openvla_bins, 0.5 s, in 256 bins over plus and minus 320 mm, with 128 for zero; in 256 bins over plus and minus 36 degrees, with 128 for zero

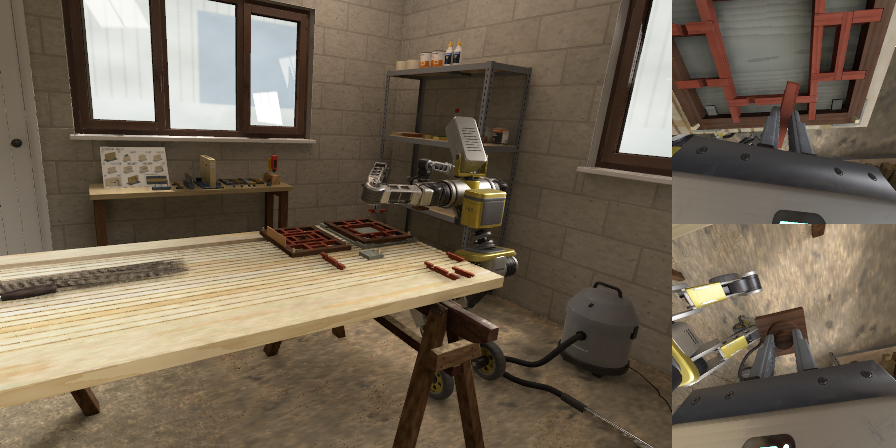R 455 -110 2237, -5 97 25, -49 -24 84, 24. L 205 -69 2084, -6 97 25, -25 -26 93, 13. Base. Camera 1312, 6 -97 -25

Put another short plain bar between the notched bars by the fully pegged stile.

128 128 128 128 128 128 0 128 128 128 128 128 128 0 115 126 176
